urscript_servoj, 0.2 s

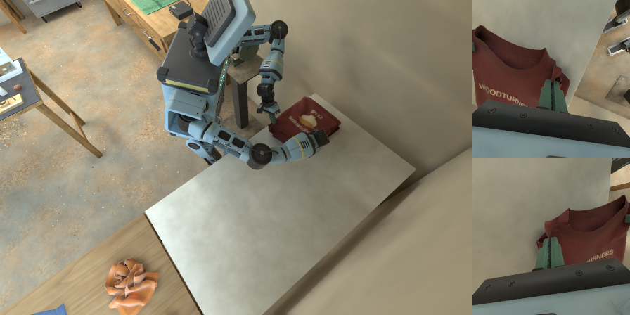R joints 83 21 -81 58 -85 87 -14, 528 -136 100, -28 25 -93, -69 62 38, 3. L joints 101 24 -119 122 50 -56 -19, 367 33 99, 28 -26 -92, -69 62 -38, 3. Torso joints 500. Base. Camera 373 -818 1215, -14 46 -88, 98 17 -7
servoj([1.4432, 0.3694, -1.4063, 1.0085, -1.4774, 1.5253, -0.2447]) # right
rq_move(248) # right
servoj([1.7691, 0.4154, -2.0750, 2.1222, 0.8719, -0.9827, -0.3300]) # left
rq_move(248) # left
set_torso([0.500])
set_base([0.000, 0.000, 0.0000])

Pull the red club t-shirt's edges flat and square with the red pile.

servoj([1.4331, 0.3452, -1.3908, 0.9290, -1.4410, 1.5493, -0.3029]) # right
rq_move(255) # right
servoj([1.7395, 0.4342, -2.0785, 2.1425, 0.7702, -0.9848, -0.2846]) # left
rq_move(254) # left
set_base([0.000, 0.000, -0.0001])
